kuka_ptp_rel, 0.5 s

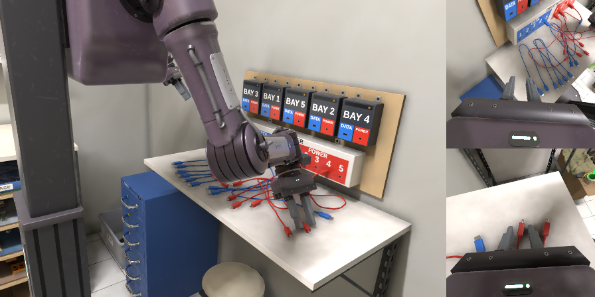R joints 12 21 -32 81 -27 -106 152, 427 -281 18, -10 -62 -78, -99 16 0, 31. L joints 57 98 -75 115 -38 14 65, 450 358 240, 44 -43 -79, -71 -71 0, 23. Torso joints 860. Base. Camera -198 -737 453, 58 75 -31, 80 -59 5

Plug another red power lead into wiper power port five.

R: PTP_REL {A1 0.29, A2 0.08, A3 -0.58, A4 -0.90, A5 0.22, A6 0.38, A7 0.18}
R: GRIP(0.0)
L: PTP_REL {A1 0.02, A2 -0.06, A3 0.04, A4 0.01, A5 -0.06, A6 -0.06, A7 0.04}
